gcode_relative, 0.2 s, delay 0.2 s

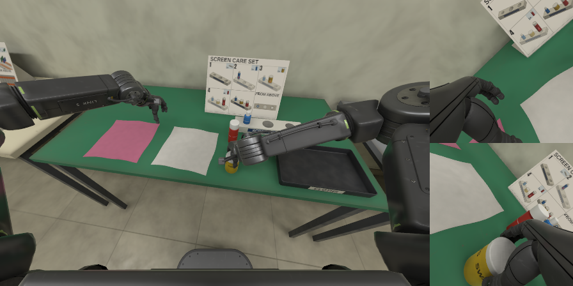R 457 -70 69, 0 0 -100, 99 14 0, 59, tips 13 7 105, 20 87 105, 5 70 105, -8 34 55, -18 33 50. L 624 230 153, 1 0 -100, -99 14 -1, 63, tips 13 -2 105, 20 -77 105, 5 -77 105, -9 -34 56, -18 -33 50. Base. Head 0 49. Camera 132 1 535, 66 0 -75, 0 -100 0

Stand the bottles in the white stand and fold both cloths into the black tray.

T1 G91 G1 X0.0 Y0.0 Z0.0 A0.0 B0.0 C0.0 S36.7
T1 M100 (thumb) 0.6 5.7 -0.7
T1 M100 (index) 0.0 -3.7 0.7
T1 M100 (middle) 0.0 -4.4 -0.7
T1 M100 (ring) 0.0 0.0 -1.0
T1 M100 (little) 0.9 0.0 -1.1
